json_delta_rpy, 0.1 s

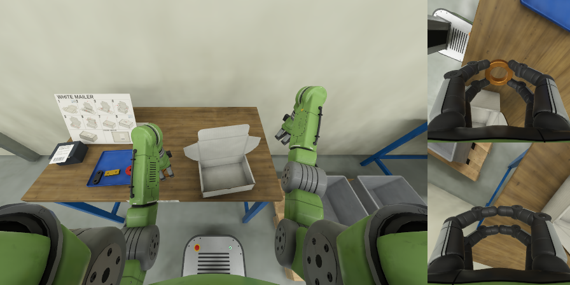R 561 -355 161, 0 0 -100, -55 83 0, 0, tips 18 -8 130, 18 5 130, -18 6 130, -18 -7 130. L 414 220 114, 1 1 -100, 91 42 1, 28, tips 19 22 145, 18 -22 145, -18 -23 145, -18 23 145. Base. Head 0 52. Camera 109 -1 724, 61 0 -79, 0 -100 0

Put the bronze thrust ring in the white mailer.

{"left": {"position": {"x": -6.5, "y": -22.7, "z": -0.2}, "rotation": {"roll": 0.2, "pitch": 0.0, "yaw": -1.0}, "grip": 0.11}}
